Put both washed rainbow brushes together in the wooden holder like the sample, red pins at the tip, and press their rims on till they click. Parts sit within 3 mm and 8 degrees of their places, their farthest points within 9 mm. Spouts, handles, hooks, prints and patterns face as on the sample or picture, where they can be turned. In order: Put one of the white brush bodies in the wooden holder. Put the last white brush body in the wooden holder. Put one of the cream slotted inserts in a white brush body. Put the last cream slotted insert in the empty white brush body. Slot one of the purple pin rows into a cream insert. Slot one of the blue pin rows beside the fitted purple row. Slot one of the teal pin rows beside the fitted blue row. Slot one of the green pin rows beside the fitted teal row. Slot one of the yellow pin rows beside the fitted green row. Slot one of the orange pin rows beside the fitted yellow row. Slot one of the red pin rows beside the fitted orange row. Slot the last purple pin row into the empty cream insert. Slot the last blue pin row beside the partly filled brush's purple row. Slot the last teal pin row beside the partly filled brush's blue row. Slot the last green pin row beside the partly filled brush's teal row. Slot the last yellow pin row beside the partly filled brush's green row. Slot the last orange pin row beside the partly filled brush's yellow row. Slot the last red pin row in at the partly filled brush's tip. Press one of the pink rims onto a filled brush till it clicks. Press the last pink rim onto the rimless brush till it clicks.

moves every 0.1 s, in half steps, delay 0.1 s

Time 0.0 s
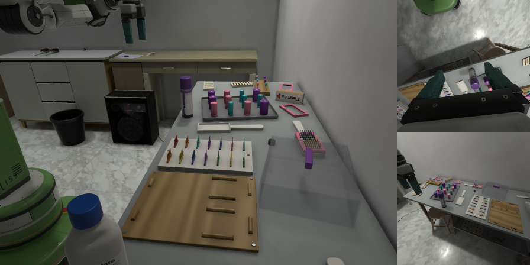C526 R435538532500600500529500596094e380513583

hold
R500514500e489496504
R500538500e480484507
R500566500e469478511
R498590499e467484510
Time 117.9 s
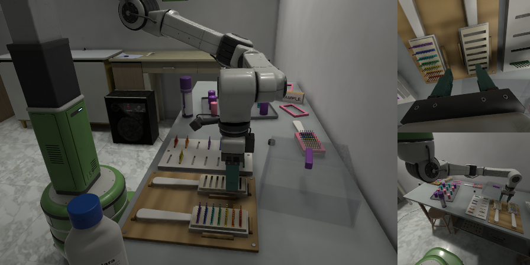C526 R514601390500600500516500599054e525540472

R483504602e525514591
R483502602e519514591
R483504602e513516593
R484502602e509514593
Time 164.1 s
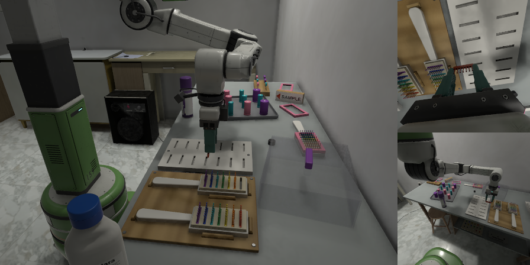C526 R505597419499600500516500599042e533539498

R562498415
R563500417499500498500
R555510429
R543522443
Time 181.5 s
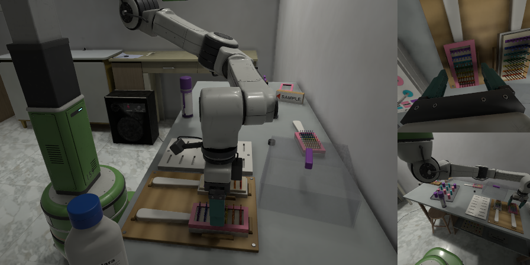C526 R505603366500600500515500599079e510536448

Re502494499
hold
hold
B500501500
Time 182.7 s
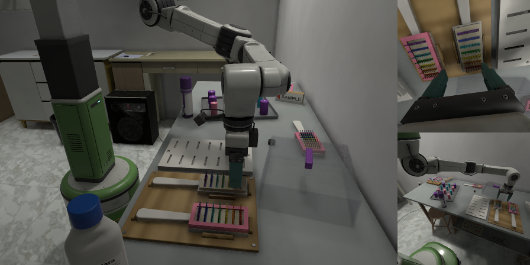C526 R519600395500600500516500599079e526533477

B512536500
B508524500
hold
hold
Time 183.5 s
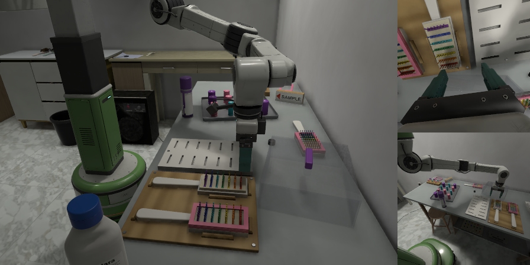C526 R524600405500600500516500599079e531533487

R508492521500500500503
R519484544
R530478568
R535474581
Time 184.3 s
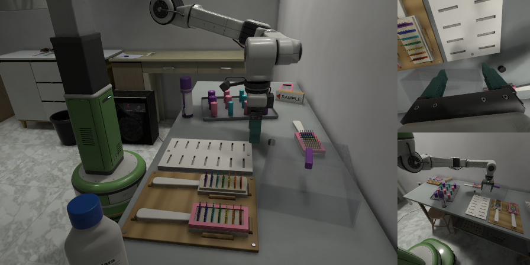C526 R535591431500600499516501599082e547533510

R542468595e533494594
R540470596e528488592
R541484598e522494599
R543498597e514502599
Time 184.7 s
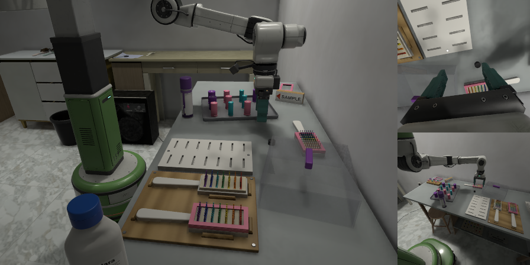C526 R545585451500600500516500599082e555531531

R544506599e508506600
R544508599e501506600
R543506597e496504598
R543506597e490504598
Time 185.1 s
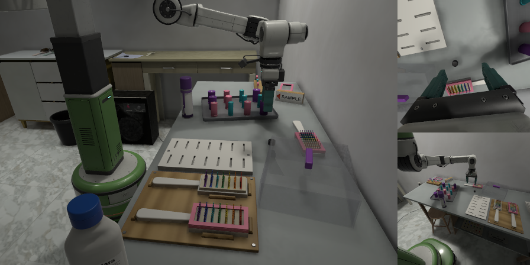C526 R554586472500600500516500599082e556532552

R542508600e485502596
R542508600e481500591
R543508597500498500500e475502588
R543508597500496500500e472500585
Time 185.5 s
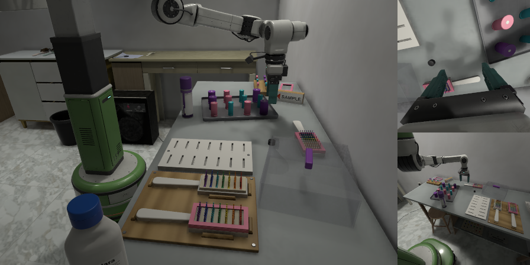C526 R563588494500600500516500599082e553532573

R543506597500490500500e468500580
R543506597502482499500e466500575
R543508597502472499500e464500569
R543508597500466500500e463500565
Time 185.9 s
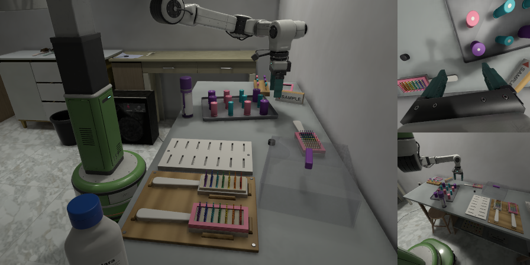C526 R572590515500600500506500600082e546533591

R544506599500462500500
R544506599500462500500
R543508597500462500500
R543508597502462499500e467496542
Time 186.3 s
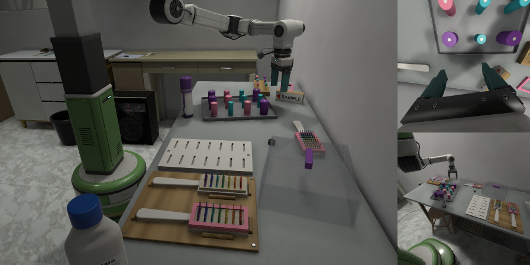C526 R582591536500600499478501598082e538533604

R543508597502462499500
R543506597500462500500
R541508598500462500500
R541510598502462499500e479496523
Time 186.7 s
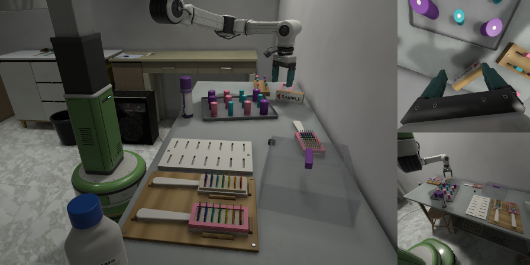C526 R591593557500600499451500587082e531534612

R543514597502462499500e485496516
R542516595500464500500e489500511
R542522595500464500500e493504505
R542524595502464499500e496502501
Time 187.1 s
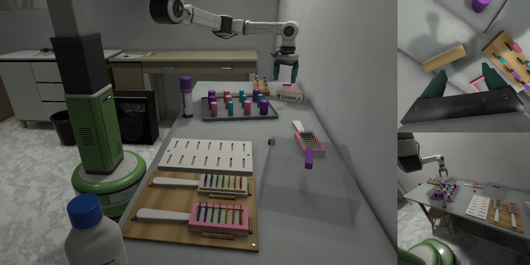C526 R600596578499600500429500571082e527534616

R542526595502462499500
R541526593500462500500
R540526590499466498500
R535528583501470497500
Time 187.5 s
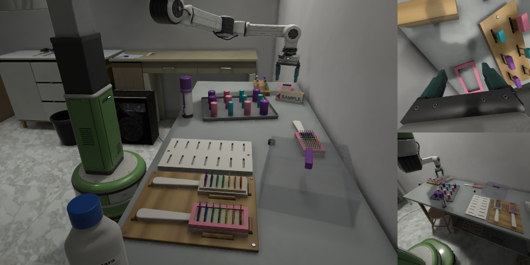C526 R609602598499600499412499548082e528535614

R526528559502476499500
R516528532502486499500
R507518512
hold
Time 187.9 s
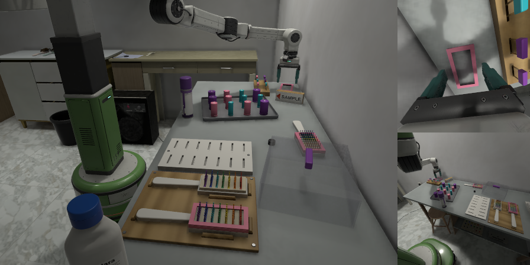C526 R614608609499600500406500535082e532536610

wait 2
R500498500
hold
R502498499
R502498499
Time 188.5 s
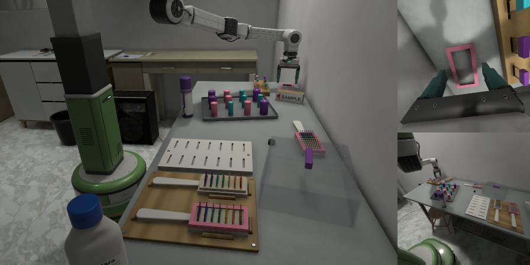C526 R614608609500600500406500535082e532536610

hold
hold
R501512508
R503524514
R502534510
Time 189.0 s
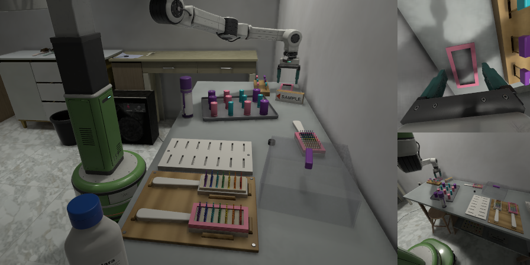C526 R614609610500600500406500535082e533537609

R501534504500500500480
R501526502
R500514500
hold
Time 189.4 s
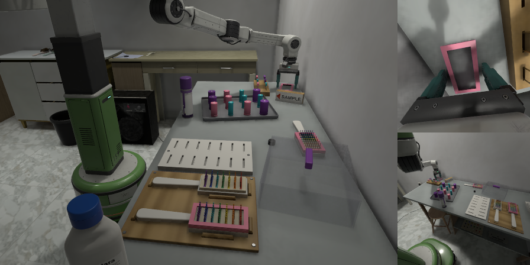C526 R615616612500600500406500535082e534539606

hold
hold
hold
hold
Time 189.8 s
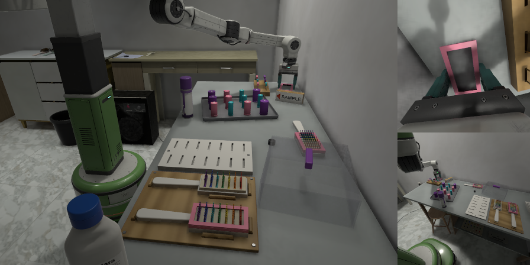C526 R615616612500600500406500535067e534540606

R500498500500500500494
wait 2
R500486500
R499472496e497480514
R490458478500504500500e485480527
R478450457500508500500
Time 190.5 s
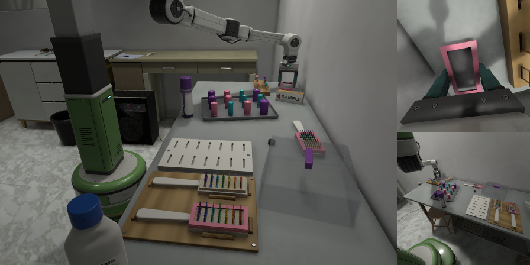C526 R614611610500600500407500536067e533537609

R468444437500512500500
R460442423498514501500
R458446416498516501500e479488525
R457452414499516503500e487484518
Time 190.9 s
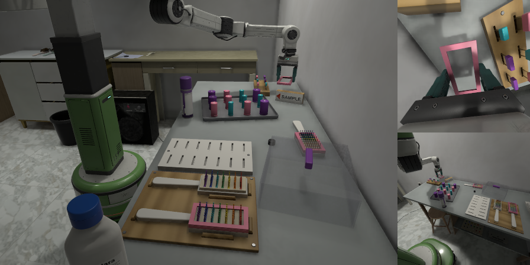C526 R608601597501600500410500544067e528536615

R455460408499516503500e495490508
R454470406501518502500e499496503
R453478404500518500500e503500497
R453486402498518501500e507506491
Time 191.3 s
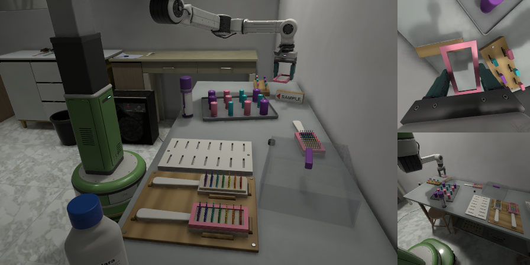C526 R598593577500600501416500555067e526533618

R453492402498518501500e513510484
R453494402500518500500e520506480
R453494402500518500500e523504476
R453492402499518503500e527506470
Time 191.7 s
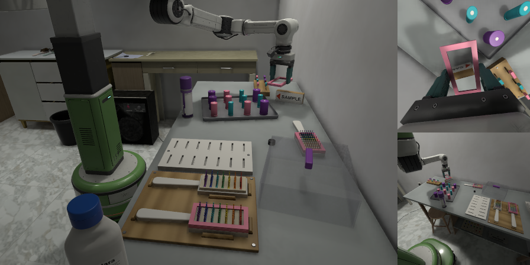C526 R588592556501600501424500565067e528535615

R453494402499516503500e530506465
R453494402500516500500e532506460
R451494405500518500500e534506455
R451494405500518500500e537506450
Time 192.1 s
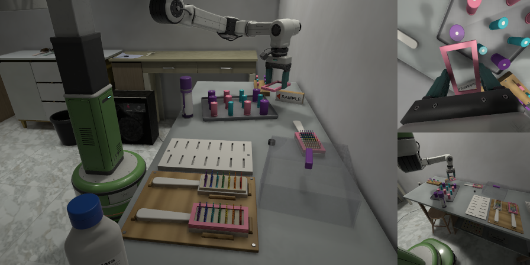C526 R576590533500600500435500576067e536536605

R453492404498518501500e538504443
R453492402498518501500e539502438
R453494402500518500500e539504432
R453494404500518500500e538502426
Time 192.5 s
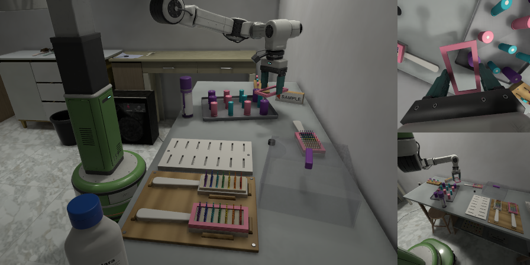C526 R566589512500600500445500584067e545537592

R453492404500518500500e536500420
R453492404498518501500e531502418
R453494402498518501500e528500410
R451494405500516500500e525498407
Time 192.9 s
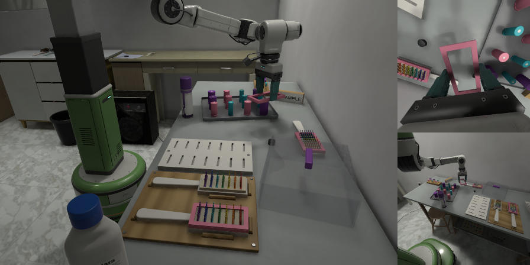C526 R557588494500600500456500590067e550537579

R451494405500516500500e520496405
R453494404500518500500e515496403
R453494402498518501500e510494400
R453492402498518501500e504490398
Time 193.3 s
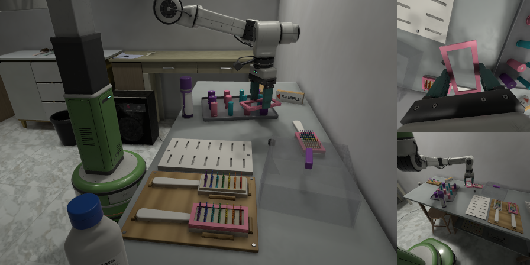C526 R547587473500600501468499595067e555536558

R453492404497518499500
R451494405499518498500
R451494405500518500500
R453494404500518500500e480488401
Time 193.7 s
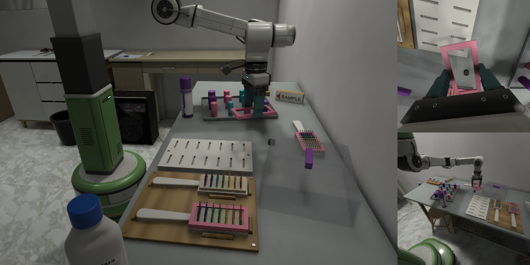C526 R537585453500600500480500598067e555534536

R453494404498518501500e475480400
R453496404498518501500
R453504404497516499500
R453512404499516498500
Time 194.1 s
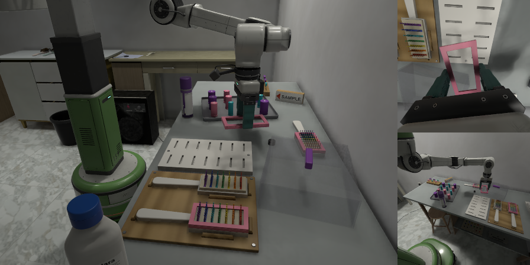C526 R526585429499600500495500600067e547531509

R454524406499518498500
R455534410498518501500e443500417
R457542414498516501500
R459544415499514498500
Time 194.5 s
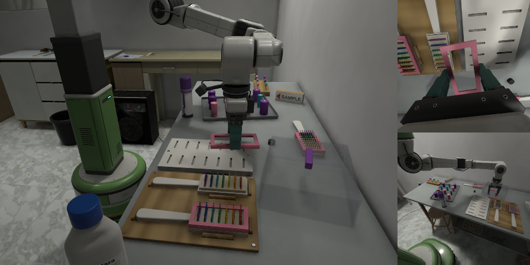C526 R517590412499600500506500600067e538531495

R464548426499514498500
R472548442497512499500
R485546467
R496540489
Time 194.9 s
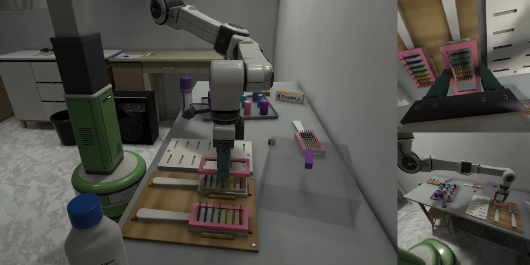C526 R510600398500600500516500599067e523533480

R502526499500500500500
hold
hold
hold
R499512503491498499500
